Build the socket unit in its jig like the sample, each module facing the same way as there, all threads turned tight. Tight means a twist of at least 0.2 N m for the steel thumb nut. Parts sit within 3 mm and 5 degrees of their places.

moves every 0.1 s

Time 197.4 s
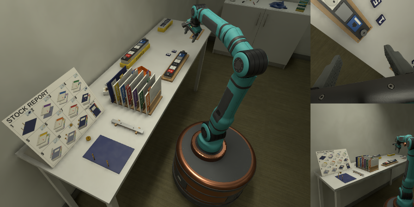C545 R564673591490592538443464574080

hold
R501502497
hold
hold
hold
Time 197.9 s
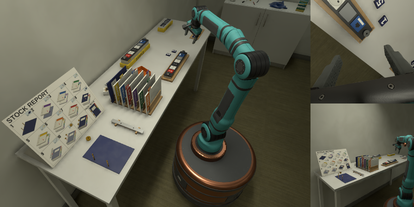C545 R564674589490592538442463573080

hold
hold
hold
hold
hold
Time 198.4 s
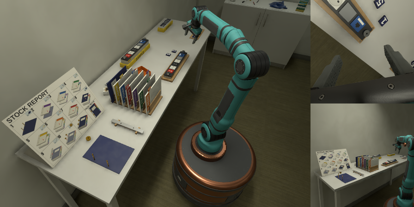C545 R564674589490592538442463573080

hold
hold
hold
hold
hold
hold
hold
hold
R501499499
done
